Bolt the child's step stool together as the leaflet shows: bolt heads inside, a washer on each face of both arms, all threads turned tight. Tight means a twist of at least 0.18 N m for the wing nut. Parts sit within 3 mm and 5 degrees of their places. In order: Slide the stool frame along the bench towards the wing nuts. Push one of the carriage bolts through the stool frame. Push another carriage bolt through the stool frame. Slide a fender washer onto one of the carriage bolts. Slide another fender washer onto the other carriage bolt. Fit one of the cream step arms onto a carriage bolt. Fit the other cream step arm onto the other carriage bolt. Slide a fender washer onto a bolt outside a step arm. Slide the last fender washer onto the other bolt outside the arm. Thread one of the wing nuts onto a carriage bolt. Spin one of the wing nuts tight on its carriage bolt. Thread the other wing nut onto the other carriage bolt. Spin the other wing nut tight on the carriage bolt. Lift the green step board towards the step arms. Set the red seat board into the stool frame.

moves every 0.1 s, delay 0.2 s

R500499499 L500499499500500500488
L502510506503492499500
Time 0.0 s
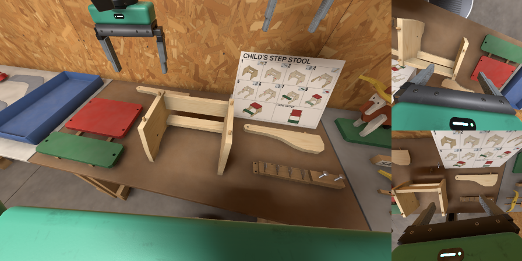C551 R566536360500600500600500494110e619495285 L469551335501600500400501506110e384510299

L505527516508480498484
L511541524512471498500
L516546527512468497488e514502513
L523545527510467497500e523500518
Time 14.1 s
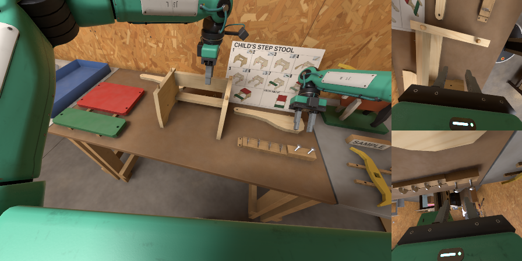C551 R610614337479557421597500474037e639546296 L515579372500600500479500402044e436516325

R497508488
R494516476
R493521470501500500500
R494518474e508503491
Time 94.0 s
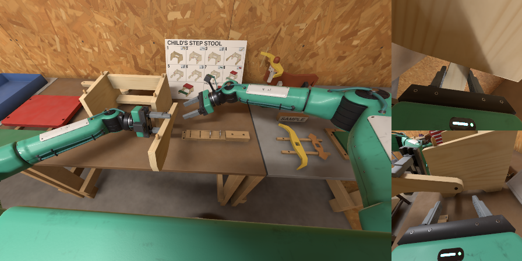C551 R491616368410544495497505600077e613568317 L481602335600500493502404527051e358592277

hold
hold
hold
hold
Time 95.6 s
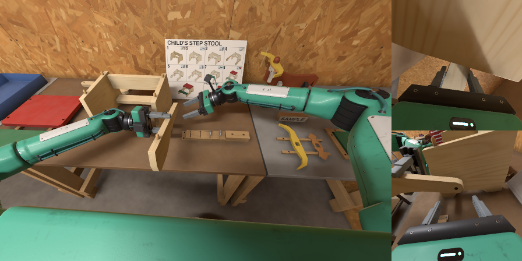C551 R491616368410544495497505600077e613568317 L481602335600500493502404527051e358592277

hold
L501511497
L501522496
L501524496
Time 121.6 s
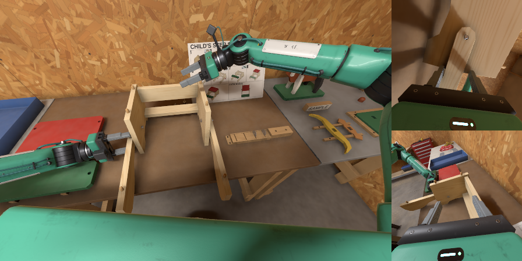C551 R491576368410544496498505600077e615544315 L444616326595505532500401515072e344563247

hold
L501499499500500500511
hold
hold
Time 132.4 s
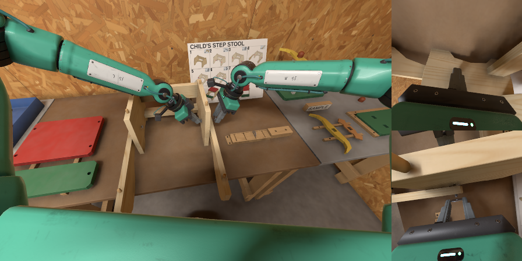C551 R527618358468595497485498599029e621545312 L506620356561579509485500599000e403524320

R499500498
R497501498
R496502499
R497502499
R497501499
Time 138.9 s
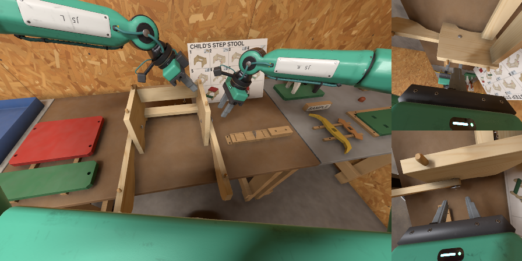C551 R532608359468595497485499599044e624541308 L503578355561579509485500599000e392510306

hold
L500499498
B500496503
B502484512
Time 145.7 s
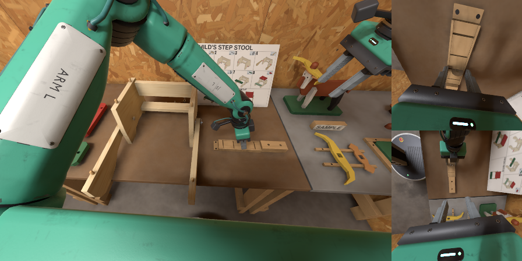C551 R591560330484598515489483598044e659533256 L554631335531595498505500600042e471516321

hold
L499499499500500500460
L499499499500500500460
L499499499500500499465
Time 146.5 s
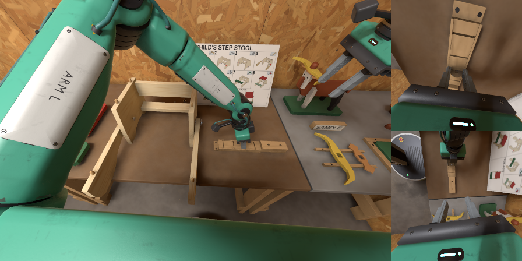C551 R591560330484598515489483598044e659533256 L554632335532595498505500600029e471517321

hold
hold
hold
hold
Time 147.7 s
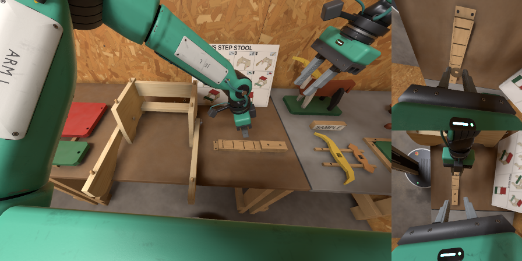C551 R572564336468595499482495598031e650529274 L549607336542591494508503600029e445508321

R439509516493497507500 L458453501494504484500
R439508516494498506496 L455455502494503484500e420533495
R439508516494499505500 L452460502495503484500
R439509516495499504496e458500540 L449462502495503484500
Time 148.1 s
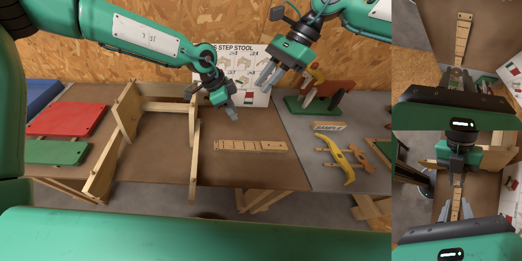C551 R547569343458590485476505597022e637528292 L533587337561577484514509599029e411516320

R438510516496500503500e455500538 L447466501495502486500
R440509515497501503495e454503535 L445471501496502487500
R441510514497502502500e452505532 L444475502497502488500
R441512514498503501496e450505529 L442478502497501489500
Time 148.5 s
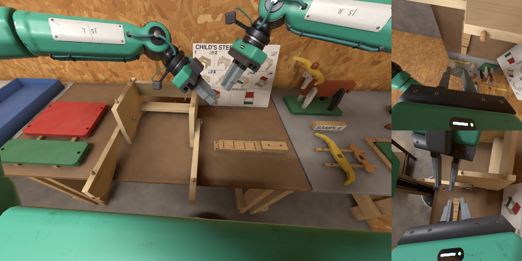C551 R522573350454586477474512596013e619528308 L512572337576561478519511597029e384530310

R440513514499504501500e449505526 L441483502497501490500
R441514513500504501500 L440488502498500492500
R442516512500505500500 L440493503499500494500
R443519511501506499492 L440498504499500495500
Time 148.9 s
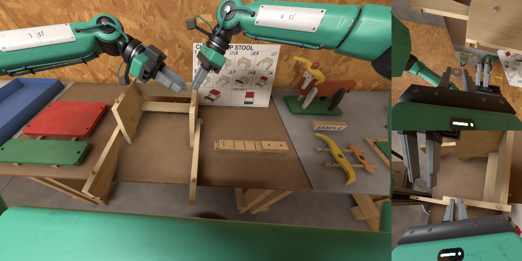C551 R494579357452584477479514597008e598529319 L484563339585546475523511597029e365541295

R444522510502507499500 L440504505
R445526508503508500500 L440509505500499499500
R448529506504509501500 L442515506501498502500
R451535503505509501500 L443521507502498504500e487508475
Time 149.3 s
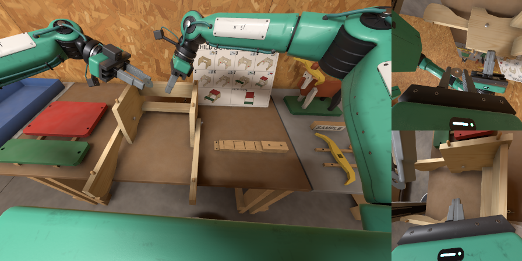C551 R472587361451585481486514598000e577533324 L462564340587542475523511597029e355549281

R457542499506510503500 L446528508502498507500e491505481
R463547495507510505500 L448533510503498509500
R471550491507509508500 L453540511504497512500
R477549489507507509500 L457546513505497515500
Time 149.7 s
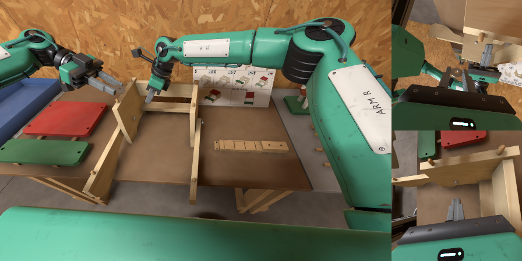C551 R450606361446584495500506600000e563538326 L435576344585549480519509598029e350552271

R488532491504504507500 L463551515505497519500
R497511496502501503500 L468555516506497522500
L476559518506497524500
L484560519507497526500e507498517
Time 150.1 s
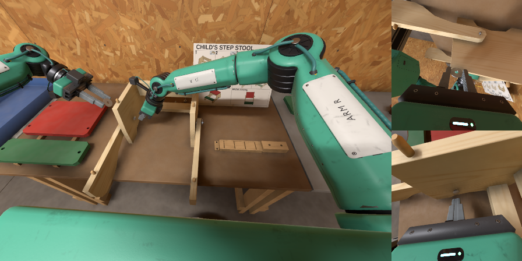C551 R443619358439579504506500600000e559543327 L418597350571570487512506599029e350554270

L497558521507497530500e512494527
L507551522508497530500e517492535
L510531514506498520500
L506510505503500508500
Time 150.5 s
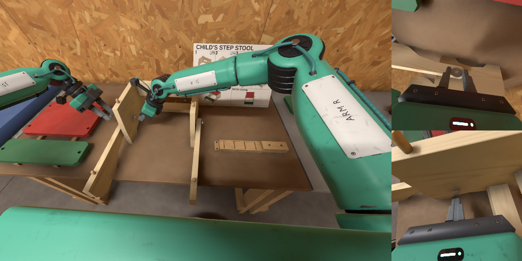C551 R444620359439579504506500600000e559543327 L415619358543590495508502600029e354553279

hold
hold
hold
R501499499
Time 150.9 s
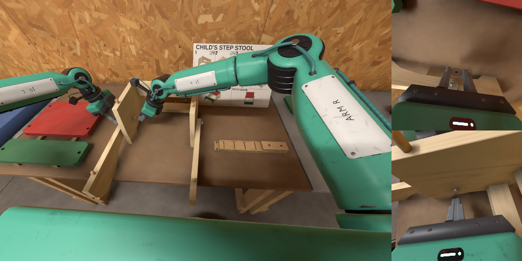C551 R443620358439579504506500600000e559543327 L416625360532595498507499600029e355552282

hold
hold
hold
hold
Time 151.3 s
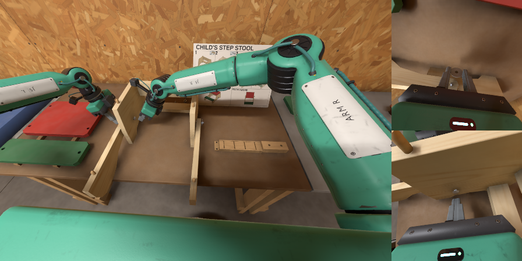C551 R443620358439579504506500600000e559543327 L416625360532595498507499600029e355552282

R502499499
R504499499 L502499498
hold
L502499499
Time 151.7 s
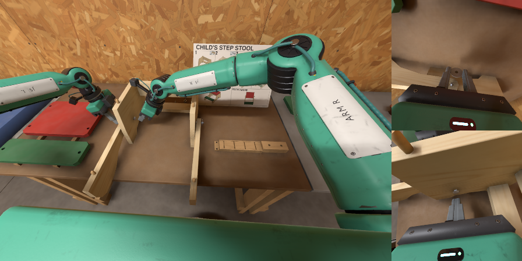C551 R444620358439579504506500600000e559543327 L416625360532595498507499600029e355552282

hold
L501499499
hold
hold
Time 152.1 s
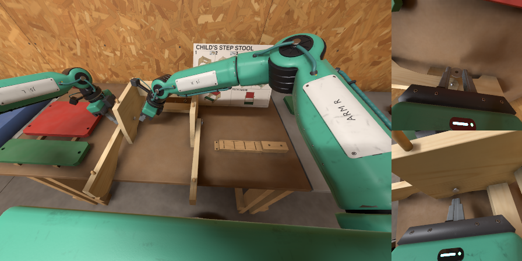C551 R444620358439579504506500600000e560543327 L416625360532595498507499600029e355552282

R495501499501501500500
R490503500
R489502500
R493500501501500500500
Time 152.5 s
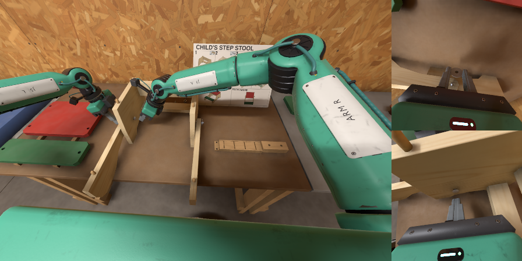C551 R442620358439579505507500600000e557543326 L416625360532595498507499600029e355552282

R495499500
R496499499
hold
hold
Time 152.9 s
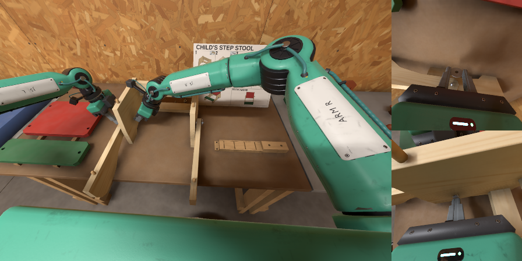C551 R439621359439579505507499600000e554544326 L416625360532595498507499600029e355552282

R500498499
hold
hold
hold
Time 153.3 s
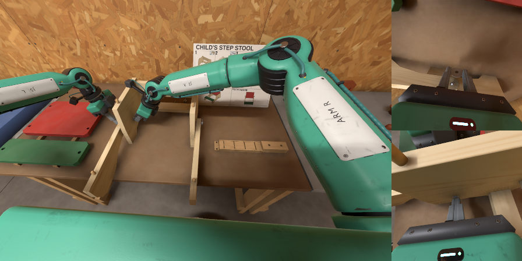C551 R439621359439579505507499600000e554544326 L416625360532595498507499600029e355552282

hold
hold
hold
hold
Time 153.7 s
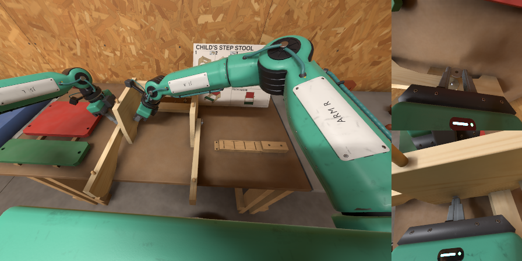C551 R439621359439579505507499600000e554544326 L416625360532595498507499600029e355552282

hold
hold
hold
hold
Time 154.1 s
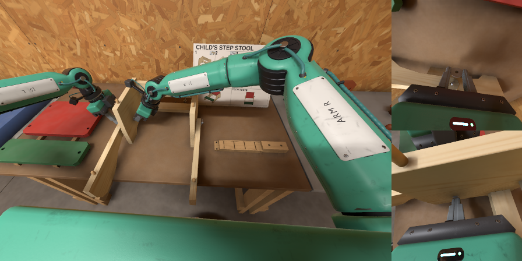C551 R439621359439579505507499600000e554544326 L416625360532595498507499600029e355552282

hold
hold
hold
hold
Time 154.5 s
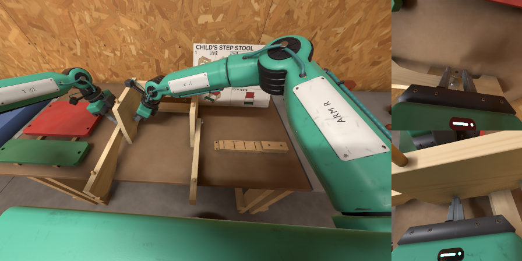C551 R439621359439579505507499600000e554544326 L416625360532595498507499600029e355552282

hold
hold
hold
hold
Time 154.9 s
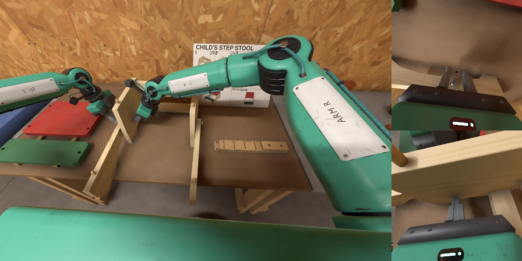C551 R439621359439579505507499600000e554544326 L416625360532595498507499600029e355552282

L502494498
L504490497
L505488496
L505488495
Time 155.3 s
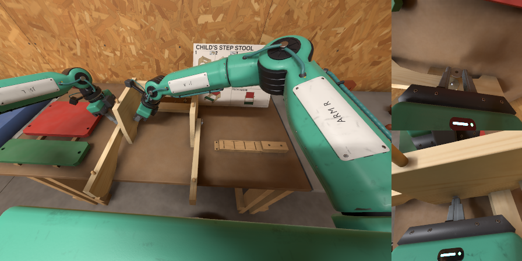C551 R439621359439579505507499600000e554544326 L417623360532595498507499600029e355552282

L505488496
L505489497
L503493498
hold
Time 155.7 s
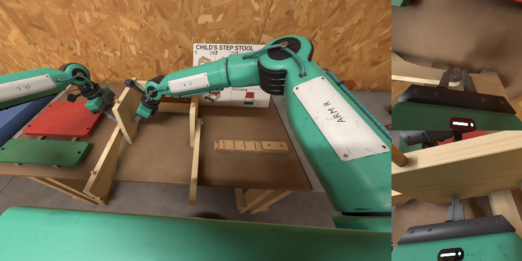C551 R439621359439579505507499600000e554544326 L418619359532595498507499600029e355551281

hold
hold
hold
hold
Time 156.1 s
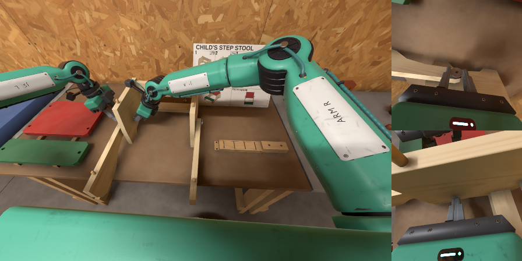C551 R439621359439579505507499600000e554544326 L419618359532595498507499600029e355551281

hold
L502499498
L504500498
L505501499
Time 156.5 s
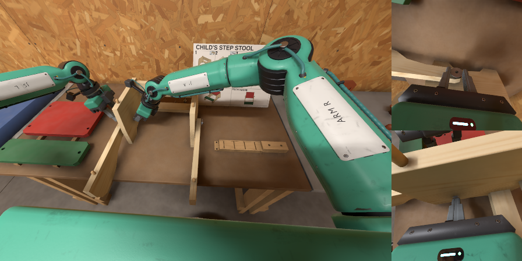C551 R439621359439579505507499600000e554544326 L419618359532595498507499600029e355551281

L505502499
L505501499
L505500499
L504501499
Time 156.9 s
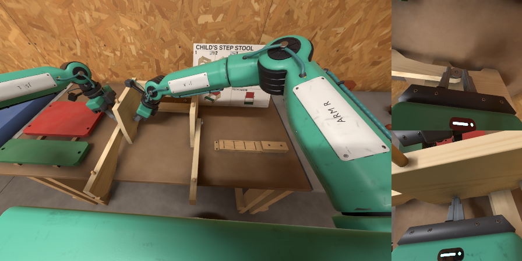C551 R439621359439579505507499600000e554544326 L420619359532595498507499600029e355551282

L502503499
hold
hold
hold
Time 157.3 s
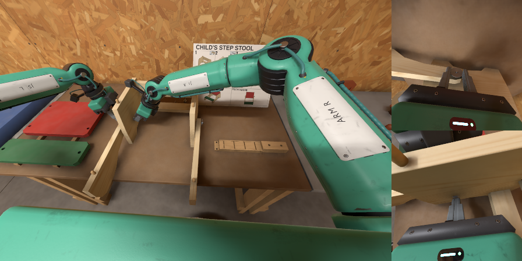C551 R439621359439579505507499600000e554544326 L421620359532595498507499600029e355551282

hold
hold
hold
hold
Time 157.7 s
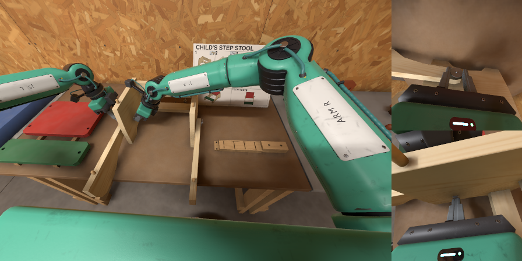C551 R439621359439579505507499600000e554544326 L421620359532595498507499600029e355551282

hold
hold
hold
hold
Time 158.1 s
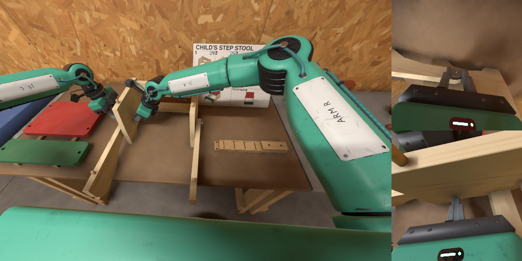C551 R439621359439579505507499600000e554544326 L421620359532595498507499600029e355551282

hold
hold
hold
hold
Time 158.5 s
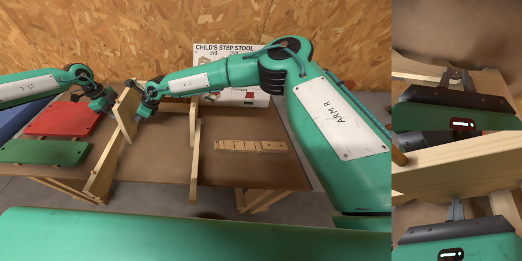C551 R439621359439579505507499600000e554544326 L421620359532595498507499600029e355551282

hold
hold
hold
L501499498
